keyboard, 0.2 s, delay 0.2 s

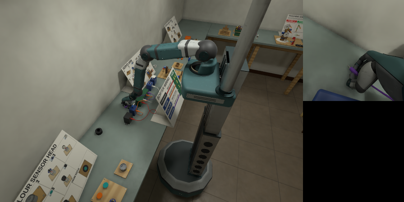R -223 1047 995, -7 99 -15, -81 3 59, 3, tips 17 33 107, 18 60 108, 7 44 74. Base. Camera 1043, 0 70 72, 100 0 0

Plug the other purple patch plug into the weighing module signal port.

> x3 thumb 1 13 -8 index 2 -11 -7 middle 0 0 -2
